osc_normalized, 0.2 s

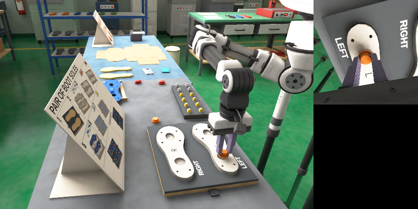R 570 181 58, 0 0 -100, 100 1 0, 22. Base. Camera 875 689 510, -16 -86 -48, -98 18 2

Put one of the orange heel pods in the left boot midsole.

[0.004, -0.003, -0.057, 0.000, 0.000, 0.000, 1.00, 0.000, 0.000, 0.000]
